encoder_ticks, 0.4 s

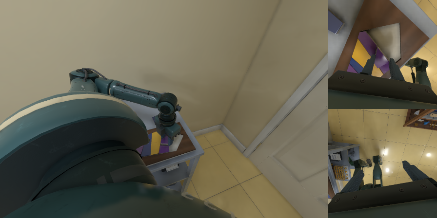R joints -12 125 34 125 -51 85 -133, 320 -266 296, 0 0 -100, 0 -100 0, 110. L joints 45 83 -63 136 73 -82 55, 292 310 48, 0 0 -100, 3 -100 0, 39. Torso joints 324. Base. Head 52 40. Camera 82 67 502, 48 60 -64, 78 -62 0
1911,3469,2440,3467,1463,3014,540,110,2564,2988,1330,3591,2884,1119,2672,39,324,0,0,2048,2635,2504

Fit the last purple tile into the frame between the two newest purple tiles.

1910,3469,2440,3468,1462,3013,540,110,2560,2986,1331,3586,2884,1121,2670,28,324,0,0,2048,2635,2504
